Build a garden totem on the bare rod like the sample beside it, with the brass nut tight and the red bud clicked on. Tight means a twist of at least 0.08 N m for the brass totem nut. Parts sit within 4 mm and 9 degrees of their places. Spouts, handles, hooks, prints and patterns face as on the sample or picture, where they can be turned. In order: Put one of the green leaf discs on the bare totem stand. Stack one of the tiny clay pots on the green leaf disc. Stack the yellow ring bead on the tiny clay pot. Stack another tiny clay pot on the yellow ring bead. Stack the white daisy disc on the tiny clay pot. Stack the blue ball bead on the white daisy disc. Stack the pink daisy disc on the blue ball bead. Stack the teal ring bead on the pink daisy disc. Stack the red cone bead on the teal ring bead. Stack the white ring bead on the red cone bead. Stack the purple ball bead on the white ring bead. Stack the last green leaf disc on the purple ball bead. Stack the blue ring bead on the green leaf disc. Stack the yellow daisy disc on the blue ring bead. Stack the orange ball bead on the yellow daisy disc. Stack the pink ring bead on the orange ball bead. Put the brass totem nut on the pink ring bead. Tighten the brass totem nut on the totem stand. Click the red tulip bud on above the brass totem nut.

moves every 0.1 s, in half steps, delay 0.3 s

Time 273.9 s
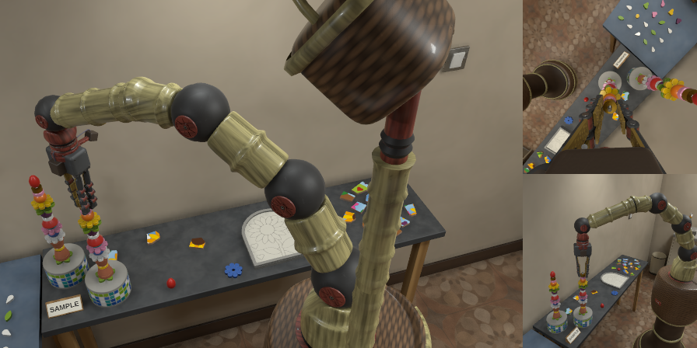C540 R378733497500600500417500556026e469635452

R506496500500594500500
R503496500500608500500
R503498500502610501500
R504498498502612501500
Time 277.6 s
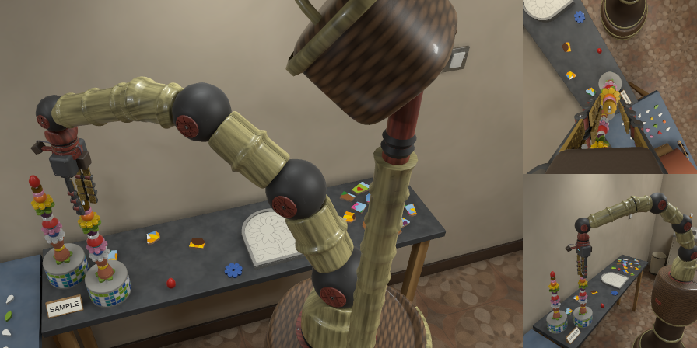C540 R378733497500600500480500402036e469635452

R503496500500390500500
R503496500498388499500
R504498498498388499500
R503498500500388500500
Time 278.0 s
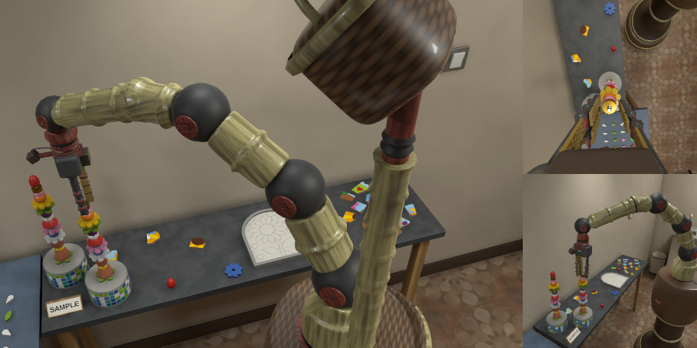C540 R378733497500600500533500405036e469635452

R503496500500390500500
R503496500500390500500
R503496500500388500500
R503496500500388500500
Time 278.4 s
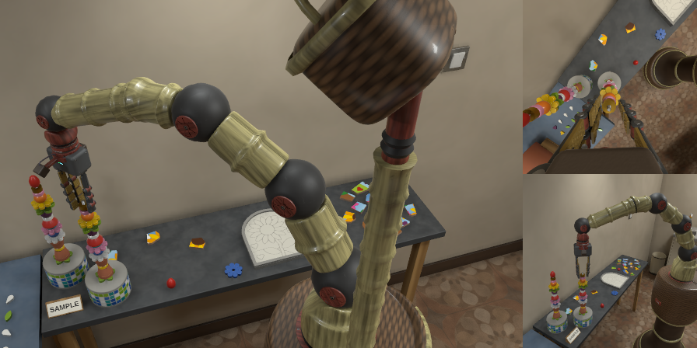C540 R378734497500600500595500469036e469635452

R503496500498388499500
R503498500498388499500
R501498498500390500500
R501496498500390500500
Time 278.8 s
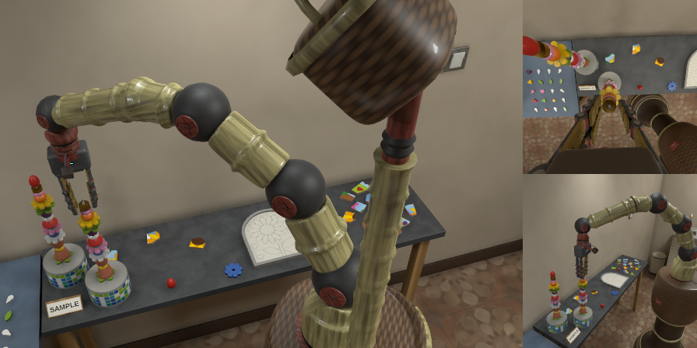C540 R378733497500600500587500549036e469635452

R504496498500388500500
R503496500500388500500
R503496500500388500500
R503496500500388500500
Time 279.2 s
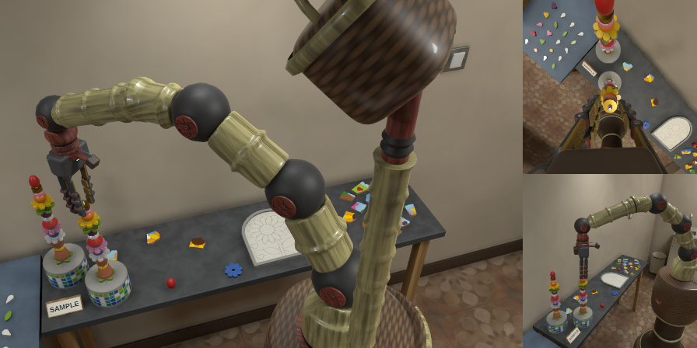C540 R378733497500600500524500597036e469635452

R503498500500390500500
R503498500500390500500
R501498498500388500500
R501496498500388500500
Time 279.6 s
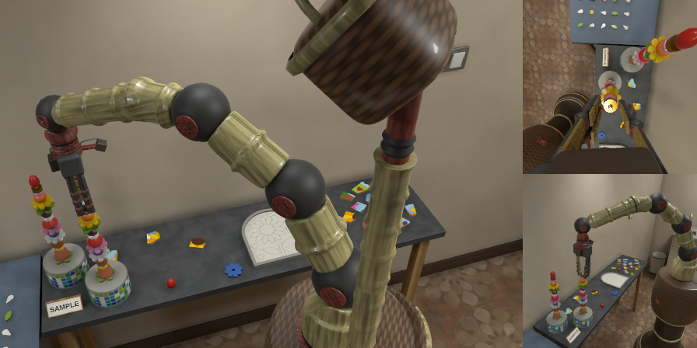C540 R378733497500600500444500583036e469635452

R503496500500388500500
R504496498500390500500
R504496498500390500500
R503496500500388500500
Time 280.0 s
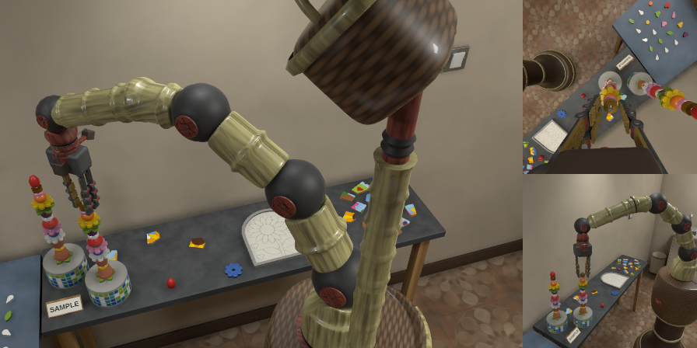C540 R378733497500600500401500516036e469635452

R503496500500396500500
R503498500500434500500
hold
R503496500500496500500
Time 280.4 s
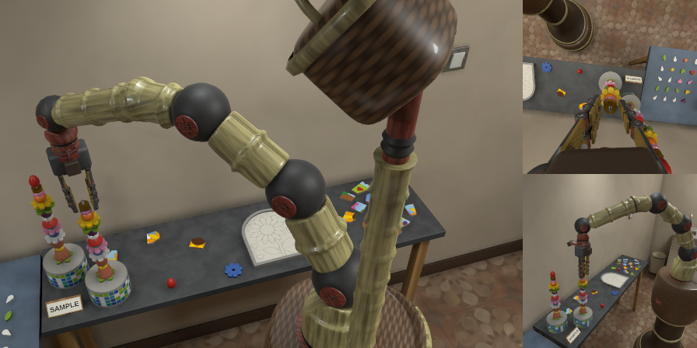C540 R378733497500600500415500447036e469635452

R503496500500500500481
hold
hold
hold
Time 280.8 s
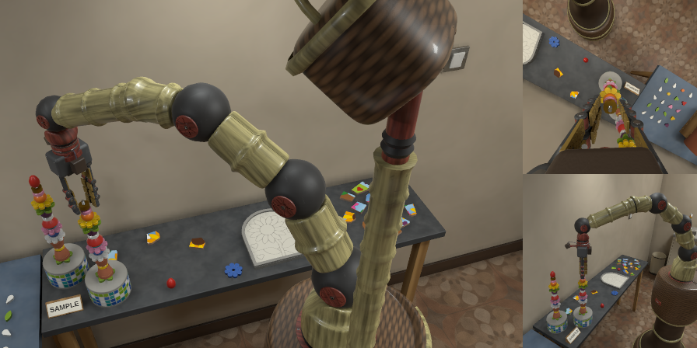C540 R378733497500600500434500424036e469635452

hold
hold
R503496500
hold
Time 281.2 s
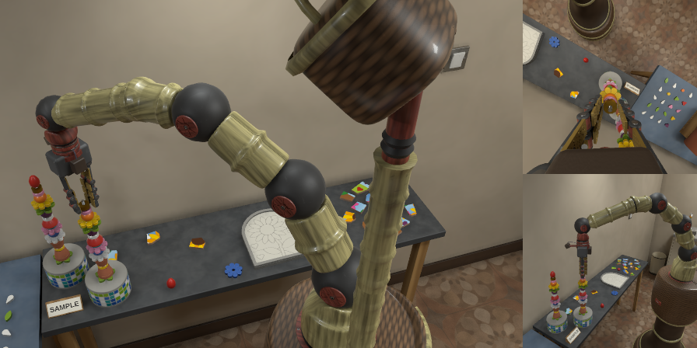C540 R378733497500600500434500425027e469635452

hold
hold
R503496500500546500500
R503496500500592500500
R503496500502610501500
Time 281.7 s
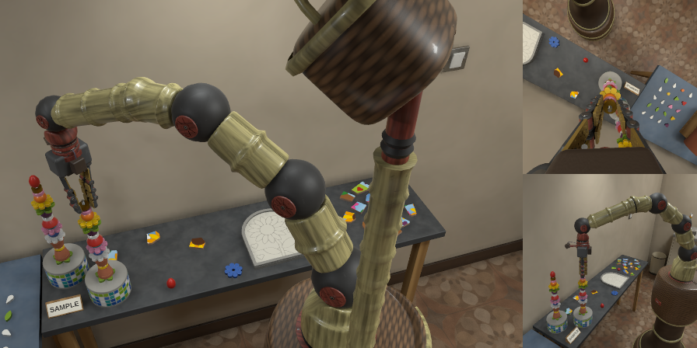C540 R378733497500600500434500425026e469635452

R504496501502612501500
R504496501500612500500
R504496501500612500500
R506496500500612500500
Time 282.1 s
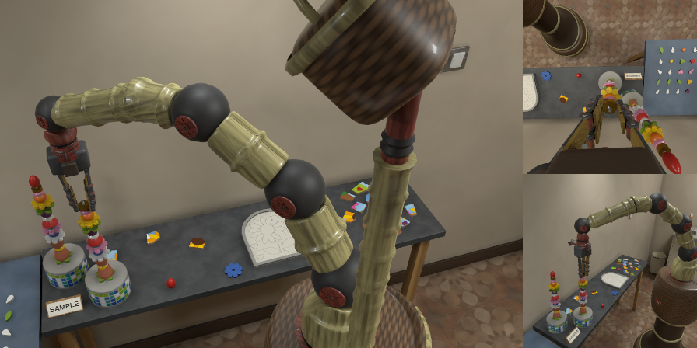C540 R378734497500600500401500489026e469635452

R506496500500612500500
R506496500500612500500
R506496500500612500500
R506496500502612501500
